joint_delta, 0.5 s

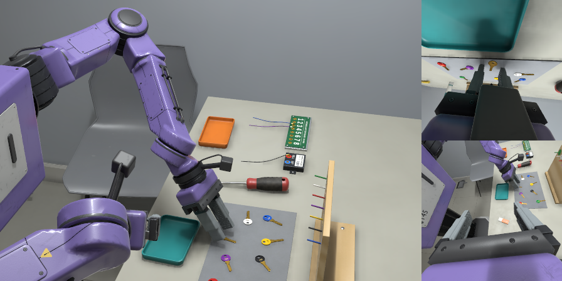R joints 111 67 81 122 129 70 -74, 380 -78 277, -18 81 -56, 98 18 -6, 94. L joints 112 71 43 130 32 53 50, 477 240 27, 53 -13 -83, 25 97 0, 34. Torso joints 704. Camera 654 -720 827, -18 84 -51, 98 21 1

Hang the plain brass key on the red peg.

R499498500497500500499500 L488490499492489494515500
